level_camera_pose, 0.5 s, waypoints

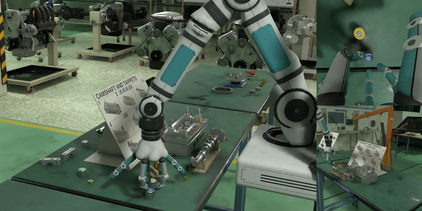R -9 622 1243, 0 100 -1, 22 -1 -97, 41, tips 0 -29 147, 113 -37 129, 17 23 146, -17 23 146, -113 -37 129. Base. Camera 674, 1 29 96, 100 -3 0
R498655561500600499522499403041t500500500i500500500m500500500r500500500l500500500 B500500500

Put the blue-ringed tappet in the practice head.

R498662561500600500522500403041i500500499l500500499
